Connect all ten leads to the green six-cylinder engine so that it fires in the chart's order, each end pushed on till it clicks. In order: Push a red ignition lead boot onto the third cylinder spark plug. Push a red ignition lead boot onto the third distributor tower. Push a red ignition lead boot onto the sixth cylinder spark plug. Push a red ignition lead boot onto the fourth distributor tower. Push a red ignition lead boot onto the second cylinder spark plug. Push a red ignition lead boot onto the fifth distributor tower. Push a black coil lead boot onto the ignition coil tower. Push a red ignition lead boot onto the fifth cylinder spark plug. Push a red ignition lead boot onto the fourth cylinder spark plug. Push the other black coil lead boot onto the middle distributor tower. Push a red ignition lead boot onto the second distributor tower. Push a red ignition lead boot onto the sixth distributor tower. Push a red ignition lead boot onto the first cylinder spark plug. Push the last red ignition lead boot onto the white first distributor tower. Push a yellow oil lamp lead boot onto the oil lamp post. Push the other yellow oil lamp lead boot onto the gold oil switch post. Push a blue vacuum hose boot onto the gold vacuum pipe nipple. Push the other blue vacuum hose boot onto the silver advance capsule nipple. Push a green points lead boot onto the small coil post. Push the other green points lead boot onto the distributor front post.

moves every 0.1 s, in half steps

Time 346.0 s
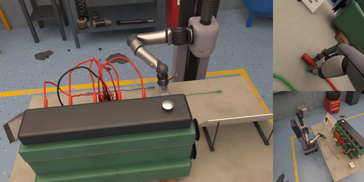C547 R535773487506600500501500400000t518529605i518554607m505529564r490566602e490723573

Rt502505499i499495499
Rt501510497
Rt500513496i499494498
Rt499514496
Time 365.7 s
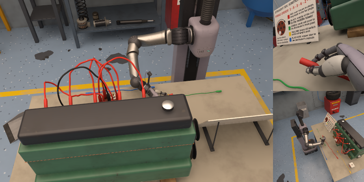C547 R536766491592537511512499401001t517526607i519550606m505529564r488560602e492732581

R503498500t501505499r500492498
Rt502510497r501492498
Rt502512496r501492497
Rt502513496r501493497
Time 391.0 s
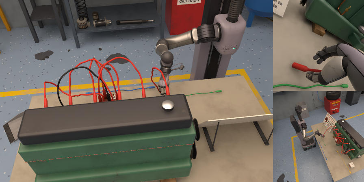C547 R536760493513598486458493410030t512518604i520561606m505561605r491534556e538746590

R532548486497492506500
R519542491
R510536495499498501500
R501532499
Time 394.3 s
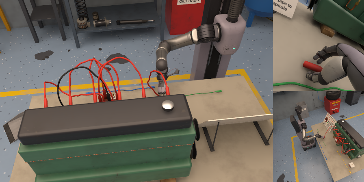C547 R536771492527594478467488406030t512518604i520561606m505561605r491534556e542753595

hold
hold
hold
Rt501513500i498493500m498492500r500499495
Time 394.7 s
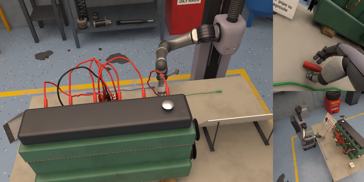C547 R536771492528594478467488406030t512518604i520561606m505561605r491534556e543753595

Rt501514500
Rt502515499i498493500m499493500r500499495
Rt502514498i499494500r500499497
Rt502516496m500498500
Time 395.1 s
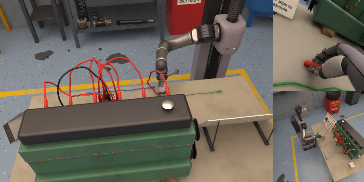C547 R536771492528594478467488406009t515532605i518554606m504555606r491532550e543753595

Rt501520493i499496499m500495499
Rt501521491i499493497m500493497
Rt499519492m500490496
Rt498515493i500492498
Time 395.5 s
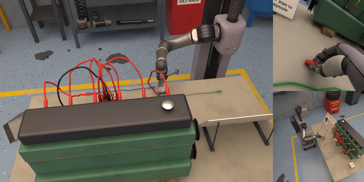C547 R536771492528594478467488406006t515537604i517556606m503556607r491532549e543753595

Rt496513494
hold
hold
hold
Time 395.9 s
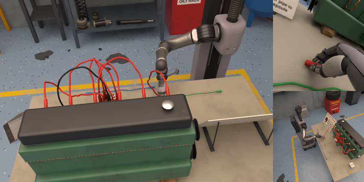C547 R536771492528594478467488406007t514536604i518555606m502556607r491532549e543753595

hold
Rt499486500i502500499m503499498r500502506
Rt499479500i502505499m502504498
Rt499477499i503507499m502506498
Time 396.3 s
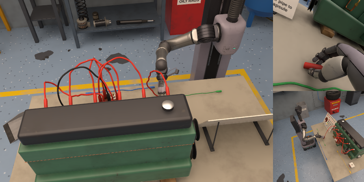C547 R536771492528594478467488406016t513526604i519555605m504555605r491533554e543753595

Rt499487500i501506500m502505500
Rt500499500i500502500m501502501
Rt500504501
Rt500505500
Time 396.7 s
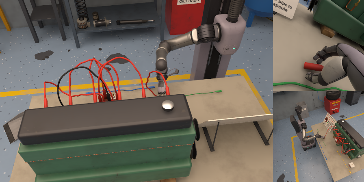C547 R536771492528594478467488406031t513517604i520560605m506560605r491534555e543753595

Rt500503500
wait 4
R500500500
R500504500
hold
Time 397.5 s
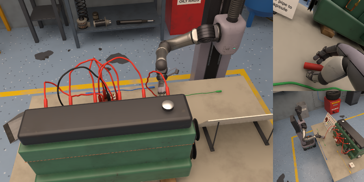C547 R536771492528594478467488406029t513519604i520560605m506560605r491534555e543753595

R500504500
hold
hold
hold
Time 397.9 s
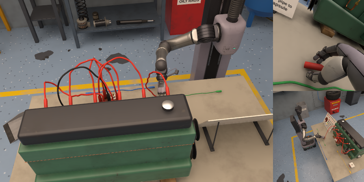C547 R536772492528594478467488406029t513519604i520560605m506560605r491534555e543753595

Rt501510500i498494501m498492500r500498495
Rt501514500
Rt501515499i498494500
Rt501513498i499495499r500499497
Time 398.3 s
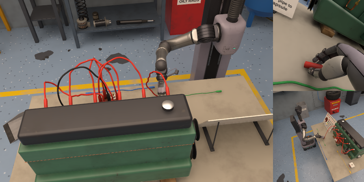C547 R536772492528594478467488406012t514529605i518555606m504554606r491532551e543753595

Rt501516496m500498499
Rt501520494i500495499m500496498
Rt501522492i500492499m500494498
Rt500522490m500491496
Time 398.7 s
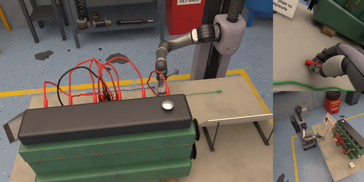C547 R536772492528594478467488406008t515535605i518556606m503556606r491532549e543753595

Rt498518492m500488495
Rt497514493i499489497
hold
hold
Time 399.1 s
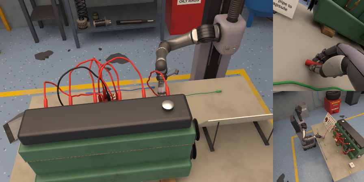C547 R536771492528594478467488406008t514534604i518555607m502554606r491532549e543753595

hold
R504476498500498503500
R508452497497496506500
R517428494494488513500e490486488
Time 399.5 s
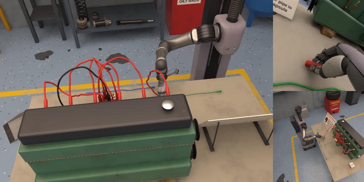C547 R536769492527594478468487406008t513534604i518554606m502554606r491532549e542752594

R525416490490482520500e488486484
R532412489484474526500
R536412487483470531500
R539412484483468533500
